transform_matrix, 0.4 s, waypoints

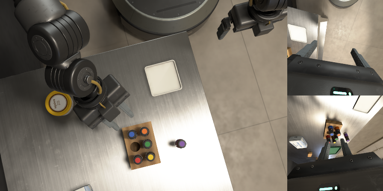R 663 -340 146, 43 30 -85, -46 88 8, 35. L 527 3 161, 0 0 -100, 0 100 0, 110. Camera 722 -305 928, -13 4 -99, 26 97 0
right matrix: -0.776 -0.462 0.430 0.663 -0.359 0.883 0.302 -0.340 -0.519 0.080 -0.851 0.146; gripper: 0.035
left matrix: -1.000 0.000 0.001 0.527 0.000 1.000 0.001 0.003 -0.001 0.001 -1.000 0.161; gripper: 0.110

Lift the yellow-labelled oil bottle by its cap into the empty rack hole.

right matrix: -0.466 -0.692 0.551 0.772 -0.447 0.722 0.528 -0.293 -0.764 0.000 -0.646 0.116
left matrix: -1.000 0.000 0.000 0.527 0.000 1.000 0.000 0.003 0.000 0.000 -1.000 0.161
